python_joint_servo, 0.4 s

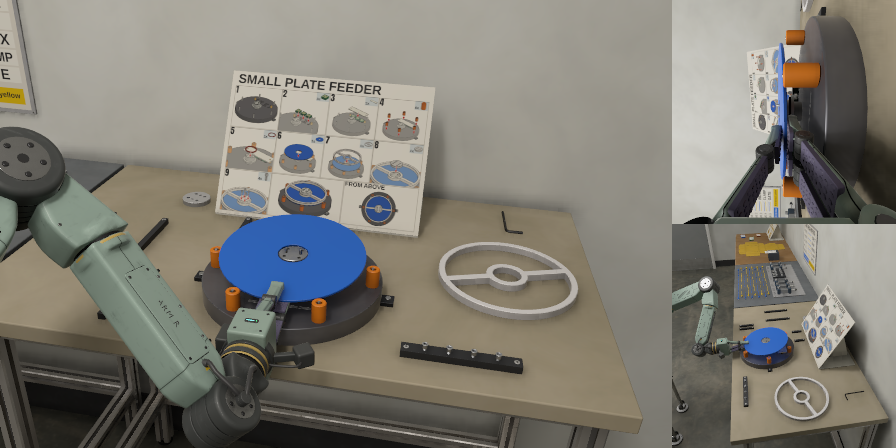R joints -7 114 124 127 165 108 -43, 738 -251 61, 100 1 3, 3 0 -100, 5. Torso joints 603. Base. Camera -36 -461 589, 88 14 -45, 18 -98 4
arm.servo_j([-0.122, 1.987, 2.168, 2.220, 2.882, 1.891, -0.747])
arm.gripper.move(0.005)
torso.move(0.603)
base.move(0.000, 0.000, 0.000)

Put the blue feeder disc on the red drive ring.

arm.servo_j([-0.144, 2.008, 2.133, 2.234, 2.845, 1.858, -0.732])
arm.gripper.move(0.000)
